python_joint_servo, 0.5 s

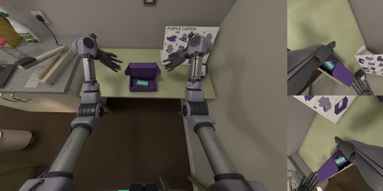R joints 55 3 68 45 -102 98, 692 -126 1043, 5 98 -20, 31 -21 -93, 19, tips 56 104 74, 28 121 117, 5 153 102, -19 138 104, -44 122 85. L joints 53 4 71 46 -103 100, 688 138 1042, 8 -98 -20, -30 -21 93, 19, tips 56 -103 74, 28 -122 116, 5 -153 102, -19 -138 105, -44 -122 85. Torso joints 421. Base. Head 0 66. Camera 220 0 1511, 41 0 -91, 0 -100 0
right.servo_j([0.953, 0.052, 1.185, 0.781, -1.781, 1.714])
right.gripper.move(0.019)
right.move_thumb(0.056, 0.104, 0.074)
right.move_index(0.028, 0.121, 0.117)
right.move_middle(0.005, 0.153, 0.102)
right.move_ring(-0.019, 0.138, 0.104)
right.move_little(-0.044, 0.122, 0.085)
left.servo_j([0.928, 0.076, 1.234, 0.795, -1.790, 1.745])
left.gripper.move(0.019)
left.move_thumb(0.056, -0.103, 0.074)
left.move_index(0.028, -0.122, 0.116)
left.move_middle(0.005, -0.153, 0.102)
left.move_ring(-0.019, -0.138, 0.105)
left.move_little(-0.044, -0.122, 0.085)
torso.move(0.421)
base.move(0.000, 0.000, 0.000)
head.move(-0.001, 1.151)

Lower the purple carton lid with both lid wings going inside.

right.servo_j([0.951, 0.031, 1.190, 0.763, -1.777, 1.722])
right.gripper.move(0.018)
right.move_index(0.028, 0.120, 0.118)
left.servo_j([0.925, 0.054, 1.240, 0.776, -1.787, 1.753])
left.gripper.move(0.017)
left.move_thumb(0.056, -0.104, 0.075)
left.move_index(0.027, -0.117, 0.118)
left.move_ring(-0.019, -0.138, 0.104)
